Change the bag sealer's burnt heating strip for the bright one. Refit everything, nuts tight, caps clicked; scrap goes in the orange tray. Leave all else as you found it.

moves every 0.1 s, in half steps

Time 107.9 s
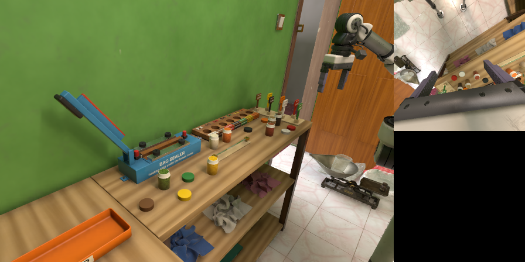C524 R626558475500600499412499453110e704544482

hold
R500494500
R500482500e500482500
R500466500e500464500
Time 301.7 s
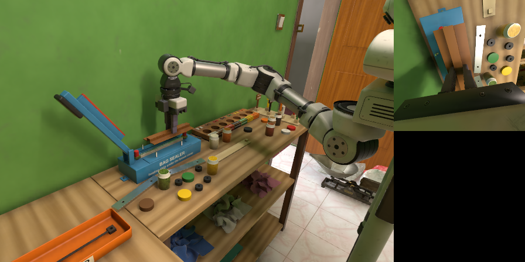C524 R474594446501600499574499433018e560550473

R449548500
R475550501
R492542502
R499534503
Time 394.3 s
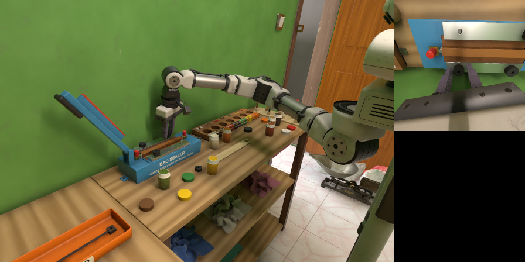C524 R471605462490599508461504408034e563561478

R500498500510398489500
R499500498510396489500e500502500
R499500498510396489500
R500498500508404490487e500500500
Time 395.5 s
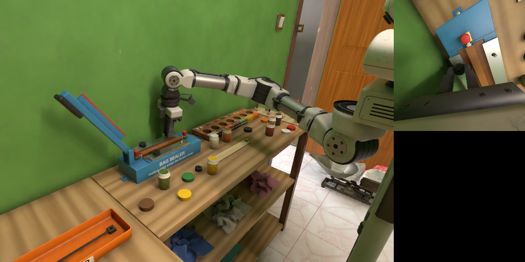C524 R471605462491599508549512414025e562562478

R501500497492600510500e499494498
R501500497490604511500
R501500497490606511500
R501502497490606511500e500498500
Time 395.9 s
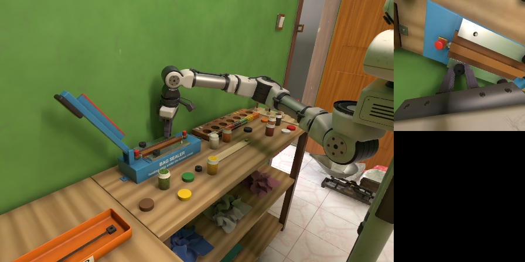C524 R471605463491599509475506403024e562562478

R501502497490604511500
R501502497490604511500e500498500
R500502496490604511500
R500502496488604512500e500498500
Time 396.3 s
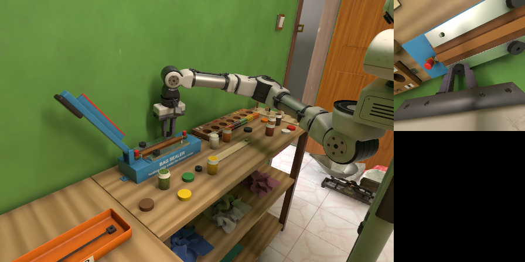C524 R471605463492599510414498449024e562561477

R500502496489604513500
R498502497489606513500e503498501
R498502497489606513500
R498500497489604513500
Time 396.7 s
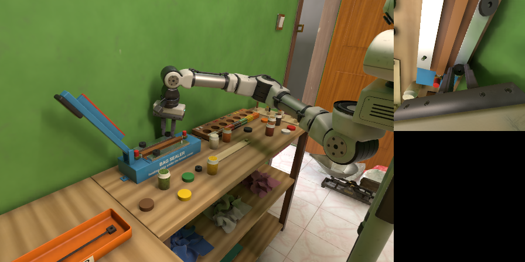C524 R471605463492599509404490524024e562560477

R498500497491604512500e503498501
R498500497491598512500
R498500497493562509500
R498500497498524504500
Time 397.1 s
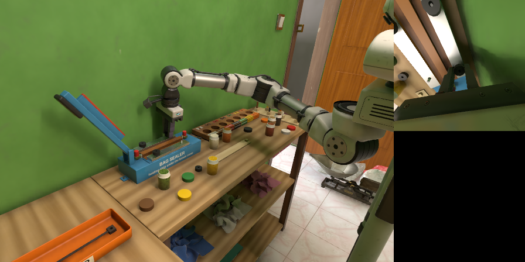C524 R471605463492599508438488578025e562560477

hold
hold
R498500497501500502510
hold
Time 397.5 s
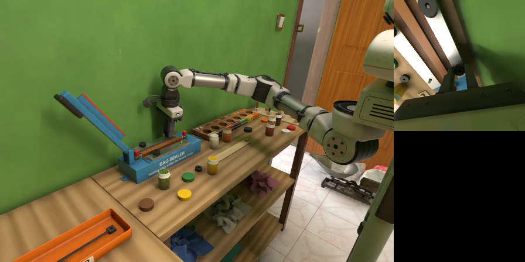C524 R471605463492599509440488579025e562560477

hold
hold
R501500502500492500500
R501500502502456496500e503494501
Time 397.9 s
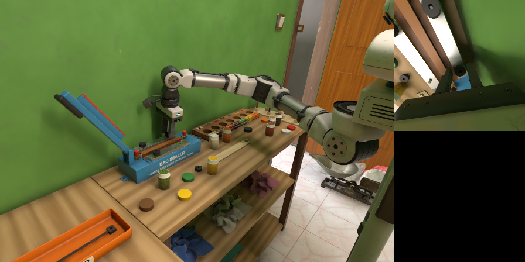C524 R471605462491599509435488575034e562560477

R500500500507418491500
R500500500508402490500
R500500500508398490500e501504502
R501500502510396489500
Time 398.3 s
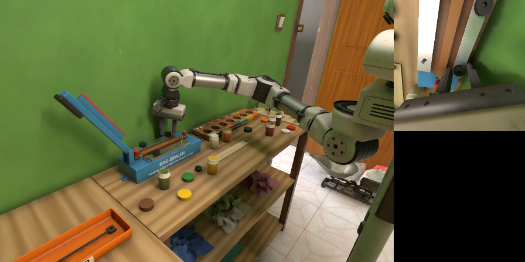C524 R471605462491599509401490510034e562561477

R500500500510396489500e500500500
R500502500508398490500
R500500500508398490500e500498500
R500500500510396489500
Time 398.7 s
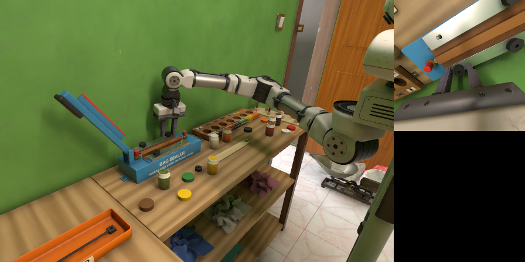C524 R471605462490599509422498437034e563561478

R500500500510396489500
R500502500509398488500e497502499
R498500501507398489500
R500498500508396490500e500498500
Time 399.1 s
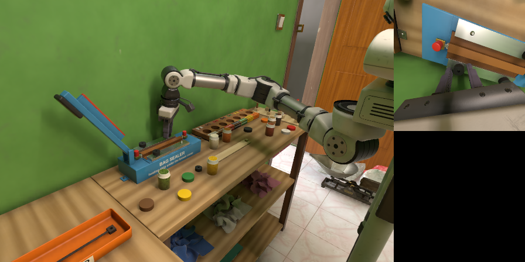C524 R471605462491599508489507401034e562562478

R500500500508396490500
R500500500510396489500
R500500500508404490487e500500500
R500500500506440494500
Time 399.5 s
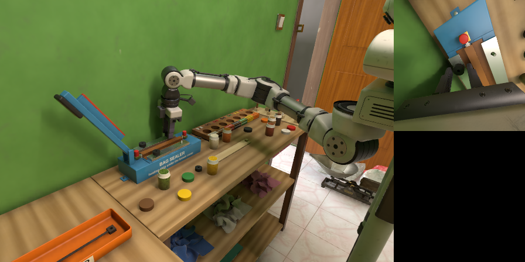C524 R471605462491599508557512419034e562562478

hold
hold
R500500500500500500500
hold
hold
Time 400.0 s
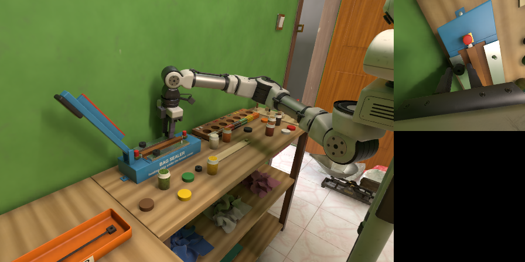C524 R471605462491599508560512421028e562562478

hold
R500500500498508501500
R500500500496544505500
R500500500493582509496e500498500
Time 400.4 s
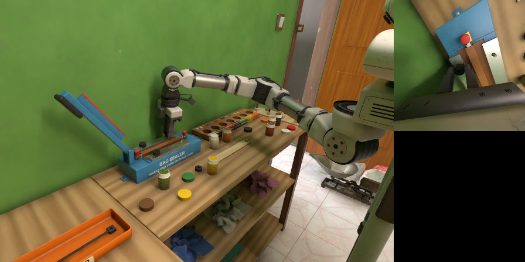C524 R471605462491599508548512413025e562562478

R500500500492598510500
R500500500490602511500e500498500
R501500497490604511500
R501500497492604510500e502494499
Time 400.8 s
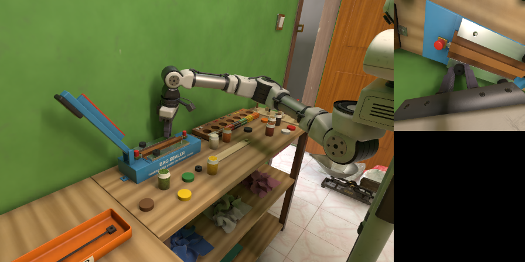C524 R471605463491599508474506404024e562562478

R501500497492602510500
R501500497490602511500e500498500
R501502497490604511500
R501502497490604511500e500498500
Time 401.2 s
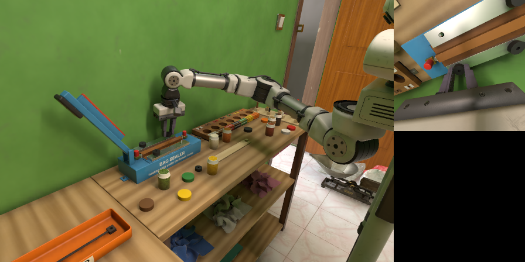C524 R471605463491599509414497449024e562561477

R501502497488602512500
R498502497489602513500e503498501
R498500497491604512500
R498500497491604512500e503498501
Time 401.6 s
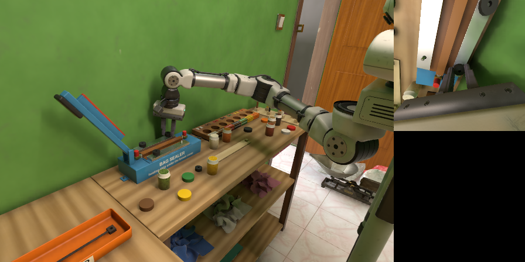C524 R471605463492599509404490525024e562560477

R498500497491602512500
R499500498491596512500e504500502
R499500498493560509500
R499500498498522504500
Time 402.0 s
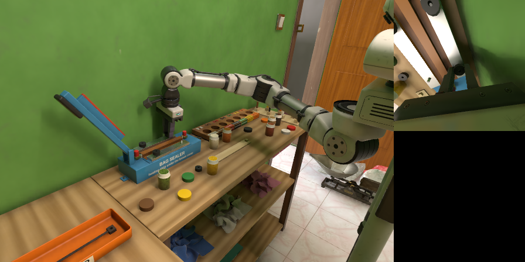C524 R471605463492599508439489578025e562560477

hold
hold
R498500497501498502510
hold
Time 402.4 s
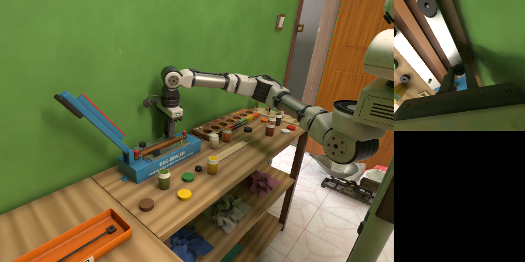C524 R471605463492599508440488579026e562560477

hold
hold
R501500502500492500500
R501500502504452495500
